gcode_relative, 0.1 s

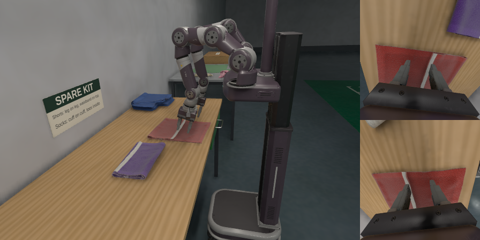R 346 -126 868, 27 6 -96, -96 1 -27, 50. L 360 121 870, 27 -6 -96, 96 1 27, 50. Base. Camera 73 1249 1401, 24 -89 -38, -97 -24 -5

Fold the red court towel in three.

T1 G91 G1 X-12.9 Y1.0 Z1.3 A-0.3 B2.0 C-0.1 S50.2
T2 G91 G1 X-12.4 Y1.3 Z0.0 A0.3 B2.1 C0.0 S49.7
